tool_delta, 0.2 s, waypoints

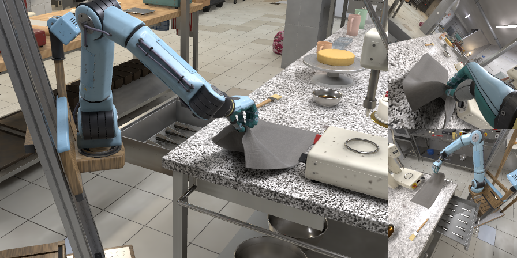R 156 574 1297, 37 88 30, 45 -45 77, 2, tips 14 33 125, 21 51 126, 3 50 125, -13 47 121, -28 49 109. Camera 889, 1 42 91, 100 -2 0

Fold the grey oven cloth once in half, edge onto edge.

R498539492521500496498t502522493i499490496m501494497r500501501l500500500
